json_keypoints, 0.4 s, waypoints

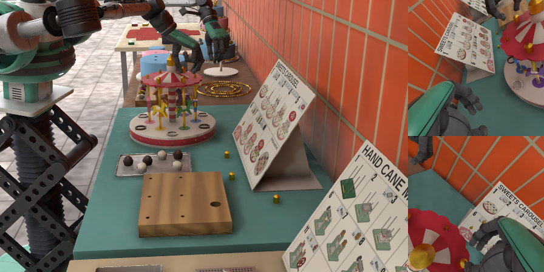R 498 86 208, 0 0 -100, 94 34 0, 26, tips 15 26 125, 24 67 125, 6 67 125, -10 40 66, -22 39 59. L 533 377 183, 0 0 -100, -64 77 0, 25, tips 15 -27 124, 24 -67 125, 6 -67 125, -10 -40 66, -21 -39 60. Base. Camera 858 -1389 573, -19 91 -37, 98 20 -1
{"right": {"points": [497.7, 86.0, 328.4, 476.3, 77.9, 208.4, 519.3, 93.4, 208.4], "thumb": [15.1, 26.3, 124.6], "index": [23.9, 66.7, 125.3], "middle": [6.0, 67.4, 125.0], "ring": [-9.7, 40.5, 65.7], "little": [-21.6, 39.1, 59.2]}, "left": {"points": [533.3, 376.5, 303.1, 518.3, 393.6, 183.2, 547.0, 359.5, 183.1], "thumb": [15.2, -27.0, 124.1], "index": [23.6, -66.5, 124.9], "middle": [6.2, -66.5, 124.7], "ring": [-9.8, -40.3, 66.1], "little": [-21.1, -38.8, 59.8]}, "base": [0.0, 0.0, 0.000]}

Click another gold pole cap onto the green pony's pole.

{"right": {"points": [503.6, 89.2, 327.5, 482.1, 81.0, 207.5, 525.6, 96.8, 207.5], "thumb": [14.9, 26.1, 124.0], "index": [24.0, 66.9, 125.0], "middle": [6.1, 67.6, 125.1], "ring": [-9.7, 40.6, 65.5], "little": [-21.4, 39.4, 59.1]}, "left": {"points": [533.4, 376.5, 303.1, 518.4, 393.5, 183.2, 547.1, 359.4, 183.0], "thumb": [15.0, -26.9, 124.1], "index": [23.6, -66.6, 124.9], "middle": [6.2, -66.4, 124.6], "ring": [-9.8, -40.4, 66.1], "little": [-20.8, -38.8, 59.9]}}
